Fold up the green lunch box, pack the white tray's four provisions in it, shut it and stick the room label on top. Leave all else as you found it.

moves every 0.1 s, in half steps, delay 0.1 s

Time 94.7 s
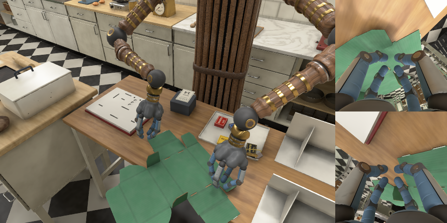C540 R466702446476593472578501438030t500475679i524500679m500525679r475500679e427621553 L545702377476593472573499432030t500525679i524500679m500475679r476500679e645579433

R503522503 L501522503
hold
hold
L500498504
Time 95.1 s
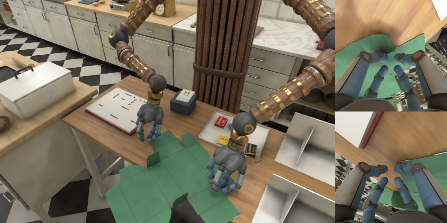C540 R466706446475593471578501437030t500475679i524500679m500525679r475500679e429624553 L545706377476593472573498432030t500525679i524500679m500475679r476500679e643583433

hold
hold
L501498503
L503498503
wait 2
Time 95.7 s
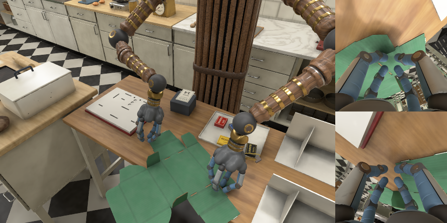C540 R466706446475593471578501437030t500475679i524500679m500525679r475500679e429624553 L546706378476593472573498432030t500525679i524500679m500475679r476500679e643583433

hold
R523494497
R545488494
R559492491
R564498489
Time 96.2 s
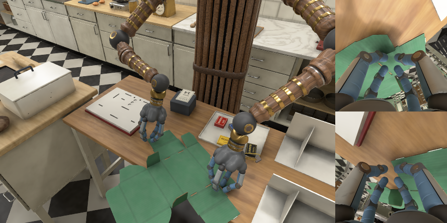C540 R471705445476593471578501437030t500475679i524500679m500525679r475500679e431624551 L546706378476593472573498432030t500525679i524500679m500475679r476500679e643583433

R559506491
R548514495 L498496504
R527524499 L487486509
R509528500 L473476516
